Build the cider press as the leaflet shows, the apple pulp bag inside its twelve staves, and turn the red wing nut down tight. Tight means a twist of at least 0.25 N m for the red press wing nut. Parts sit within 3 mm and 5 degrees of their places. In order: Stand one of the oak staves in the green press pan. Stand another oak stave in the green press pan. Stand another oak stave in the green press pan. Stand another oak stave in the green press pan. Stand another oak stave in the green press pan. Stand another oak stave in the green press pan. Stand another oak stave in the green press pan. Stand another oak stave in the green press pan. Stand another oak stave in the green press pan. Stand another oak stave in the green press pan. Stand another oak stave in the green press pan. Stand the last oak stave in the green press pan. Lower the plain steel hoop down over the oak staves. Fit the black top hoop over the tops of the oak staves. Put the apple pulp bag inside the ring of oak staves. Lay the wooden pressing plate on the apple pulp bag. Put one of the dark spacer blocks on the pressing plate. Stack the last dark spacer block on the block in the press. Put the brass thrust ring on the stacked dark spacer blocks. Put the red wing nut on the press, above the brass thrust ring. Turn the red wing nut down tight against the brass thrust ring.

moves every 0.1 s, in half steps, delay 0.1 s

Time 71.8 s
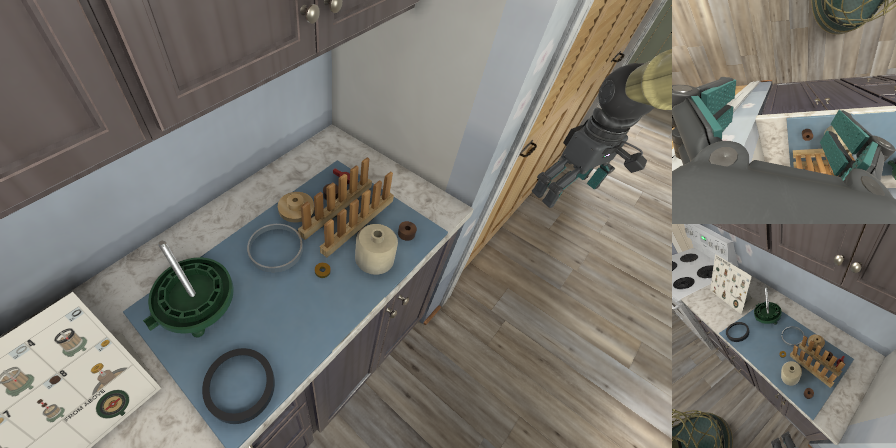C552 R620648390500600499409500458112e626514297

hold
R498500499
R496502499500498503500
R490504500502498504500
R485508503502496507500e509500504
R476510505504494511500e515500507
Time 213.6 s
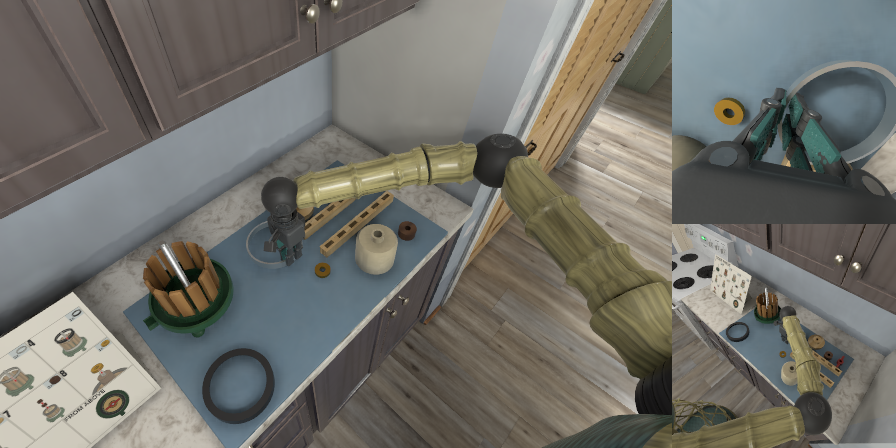C552 R470716395500600500428500569008e589642407

R476428463515500514500
R467428448519500519500
R460422439523500524500
R458418435524498525500e483466497
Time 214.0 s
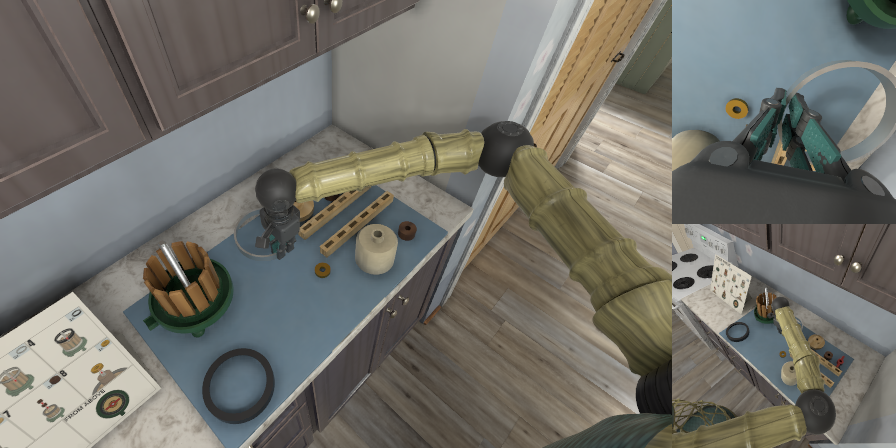C552 R465700388491599509429487569008e589634407

R459420434524498525500e474472493
R458422435523500527500
R459422438522500526500
R460426437521500523500
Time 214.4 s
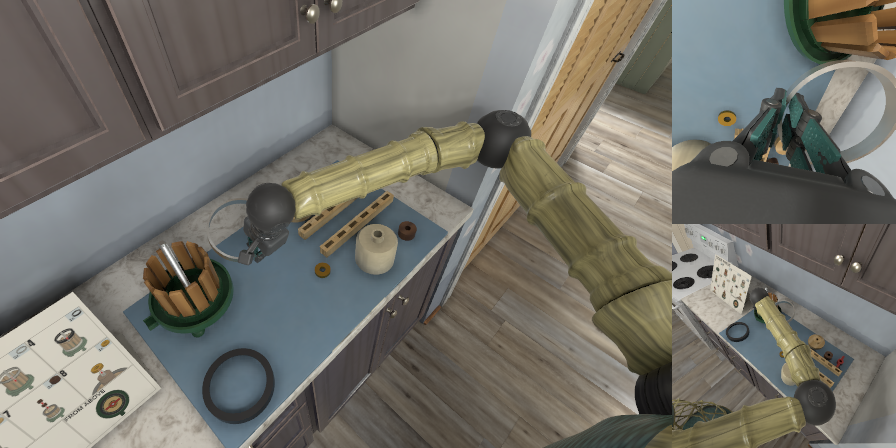C552 R456682374472592527434461564008e584627406

R459434441520500520500
R451458443513498513500e441484477
R443478445507498507500e433492472
R433494441e421494464
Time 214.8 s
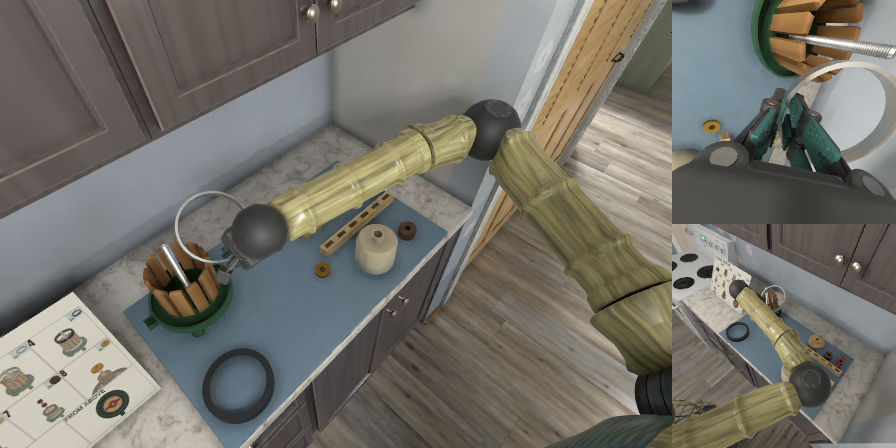C552 R447669361460583538440444558008e573620402

R428496438e416500461
R437496446500500500500
R454502461497500498500
R471506482491500492500
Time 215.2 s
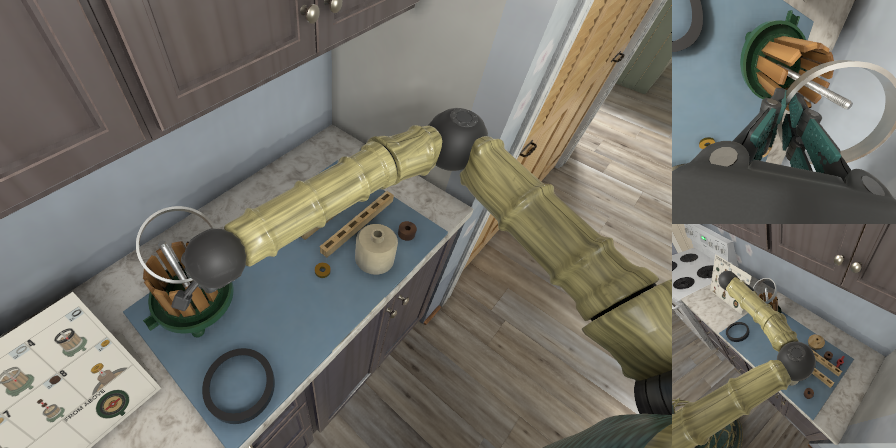C552 R432668348460583539440444557008e556619394

R482506498485500486500
R489508507480500483500
R490510505480500480500
R490510508481500478500
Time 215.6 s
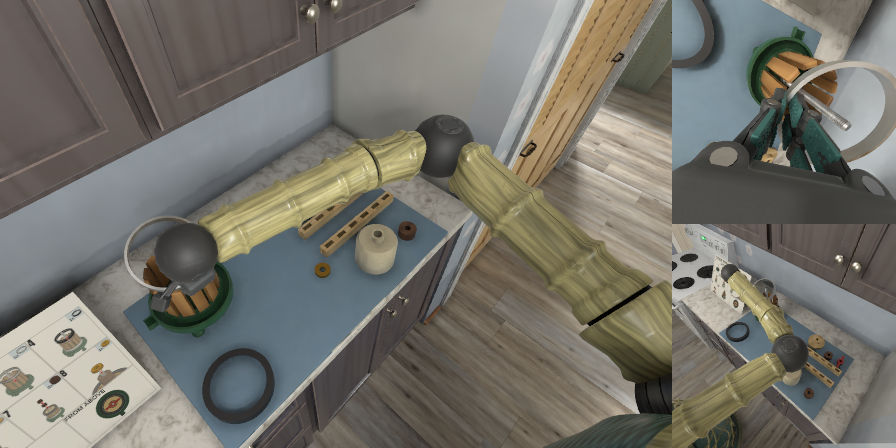C552 R428670347469590530435457563008e550620390

R489510510480500480500e481516488
R489510510480500480500e480522487
R492512509481500478500
R492508509482500479500
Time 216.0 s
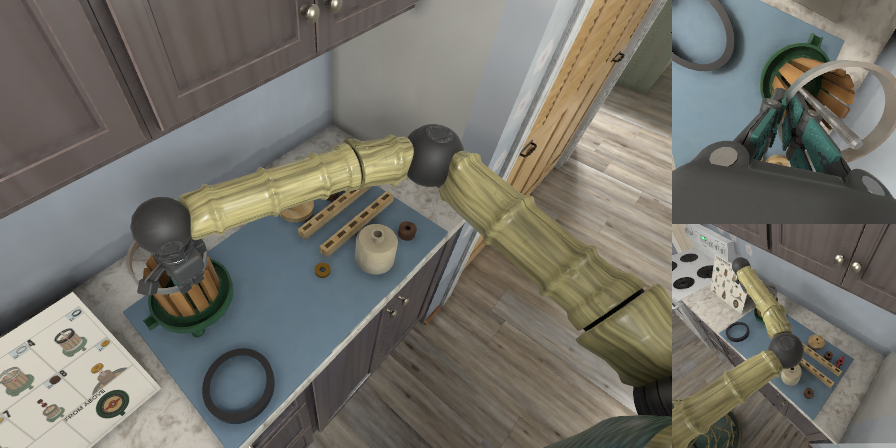C552 R425672349484598514429479568008e545624387

R491508506483500482500
R492504505489500488500
R497502505493500493500
hold
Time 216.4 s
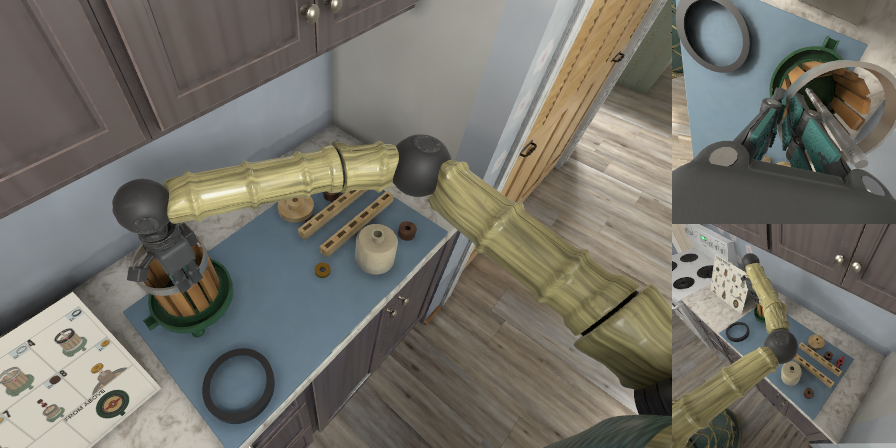C552 R424674350497600502428496569008e540626384

hold
R499500497
hold
hold
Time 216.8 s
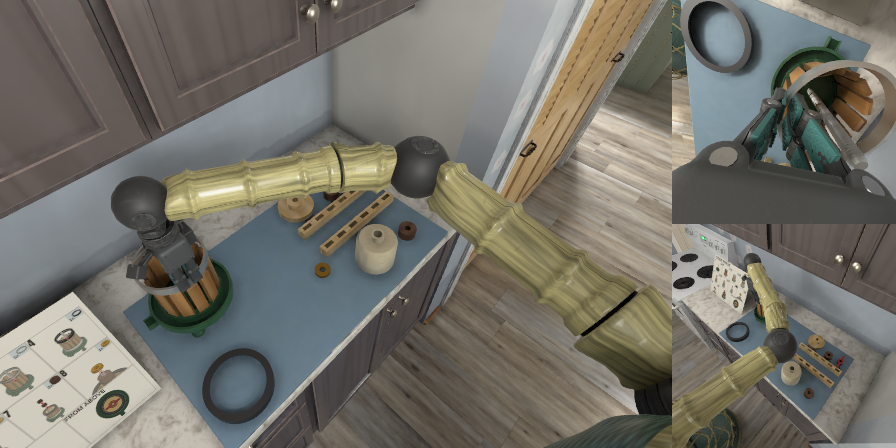C552 R423675351499600500428499569008e540626383

hold
R503498499500500500500
hold
R500498500
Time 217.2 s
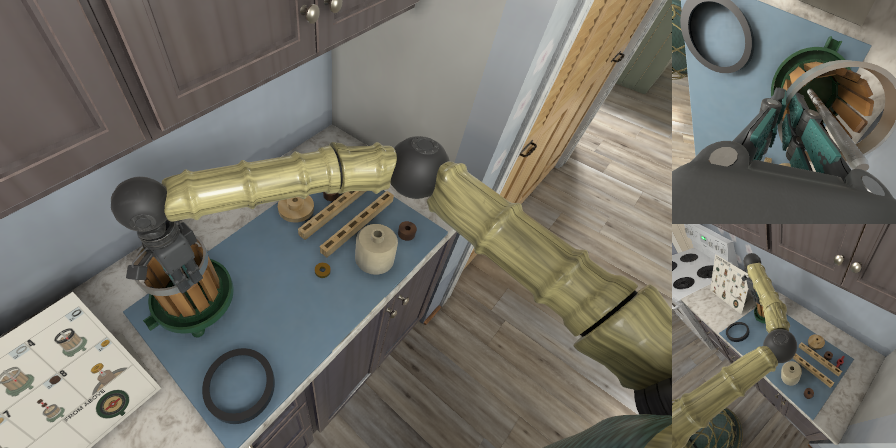C552 R423675351500600500428500569008e540626383

R502500501502500501500
R506504502
R506506502502500501500
R502506501
R498506499
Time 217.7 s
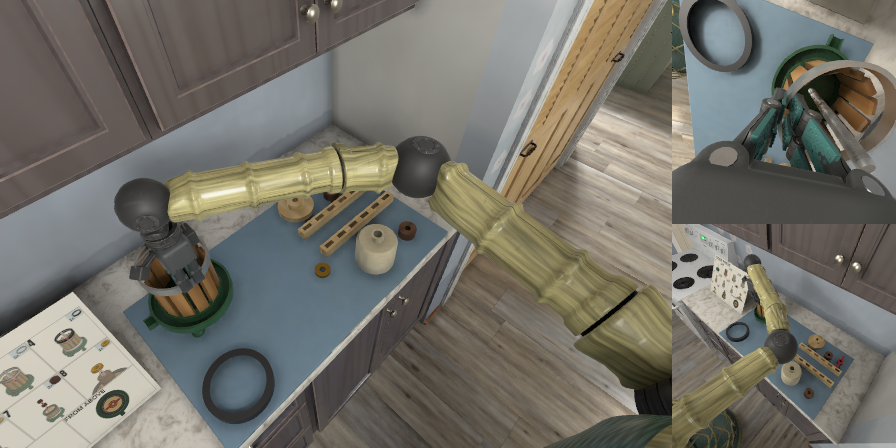C552 R424676351499600500428499569008e541627384

R498508499
R500510500
R500512500
R500510500
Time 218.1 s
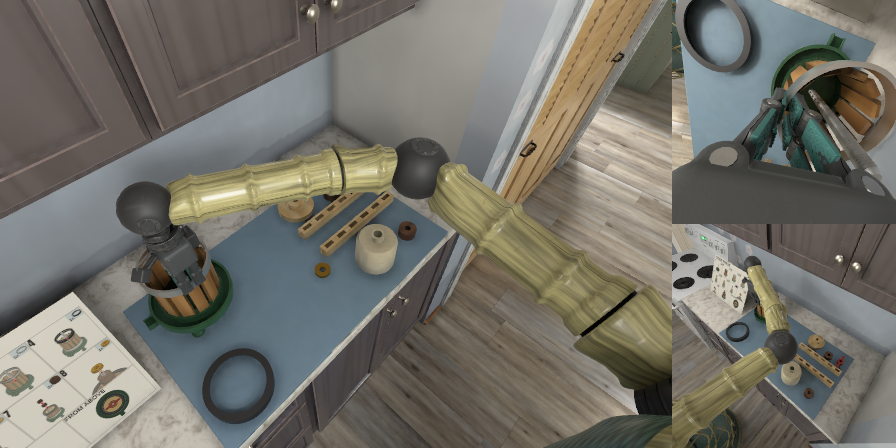C552 R424678351499600500428499569008e541628384

R501508498
hold
hold
hold
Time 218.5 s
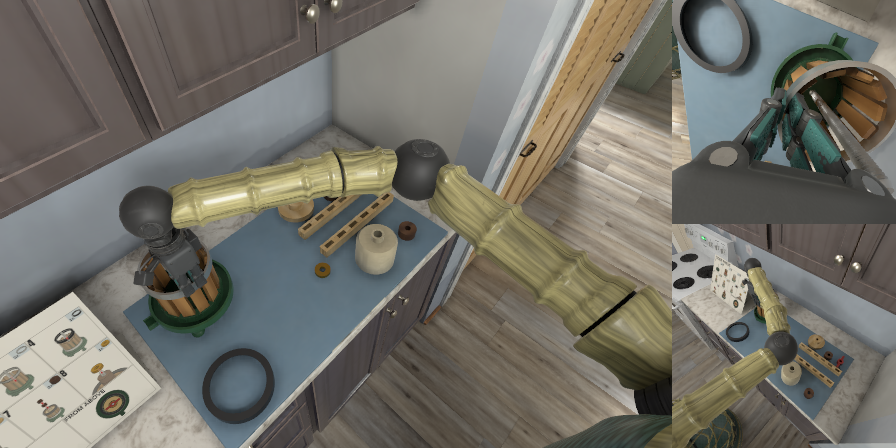C552 R424680351499600501428499569008e541629384

R498500499500500500515
hold
hold
hold
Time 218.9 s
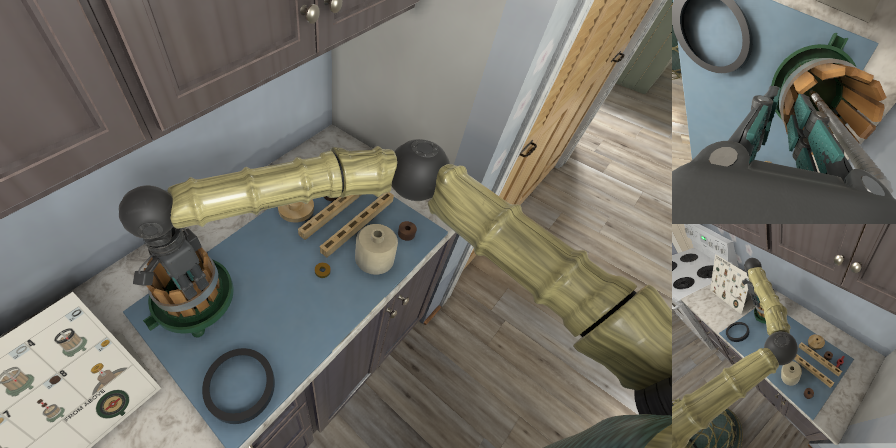C552 R424680351499600500428499569023e540629384

R502492501
R501478498
R509472489
R523478474
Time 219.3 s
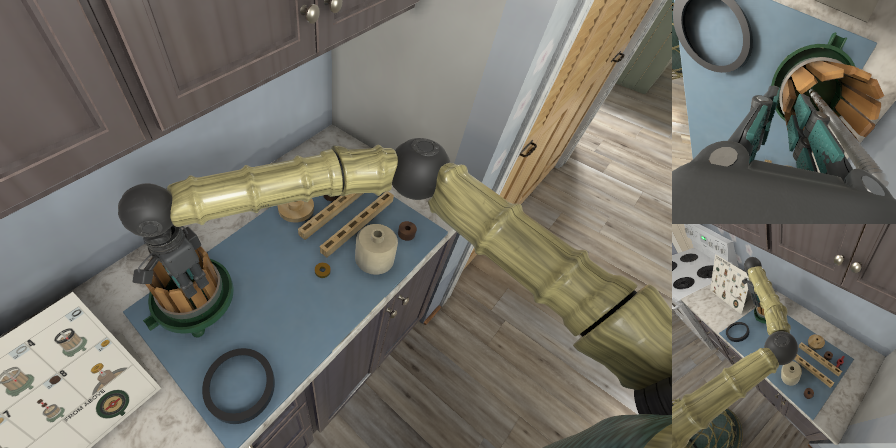C552 R424678351499600500428499569023e541628384

R538496458500500500515e519504515
R549516441e523518517
R553536432e518524513
R549550427e512526510
